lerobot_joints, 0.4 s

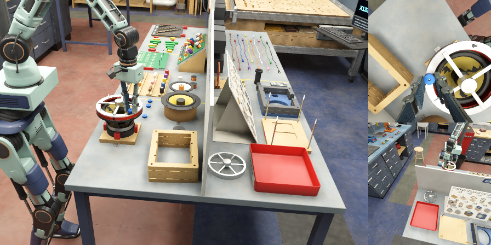R joints -15 28 -31 109 20 47 86, 484 -77 173, 1 1 -100, -92 38 -1, 23. Torso joints 437. Base. Camera 739 -1230 831, -3 85 -53, 100 6 4
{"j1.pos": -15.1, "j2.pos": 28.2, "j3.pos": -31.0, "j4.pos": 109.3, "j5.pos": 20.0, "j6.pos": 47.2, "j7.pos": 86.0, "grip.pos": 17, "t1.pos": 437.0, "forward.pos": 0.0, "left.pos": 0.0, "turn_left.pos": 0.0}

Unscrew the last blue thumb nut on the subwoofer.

{"j1.pos": -4.6, "j2.pos": 26.1, "j3.pos": -18.1, "j4.pos": 109.1, "j5.pos": 11.6, "j6.pos": 46.2, "j7.pos": 37.7, "grip.pos": 14, "t1.pos": 436.9, "forward.pos": -0.1, "left.pos": -0.2, "turn_left.pos": 0.0}
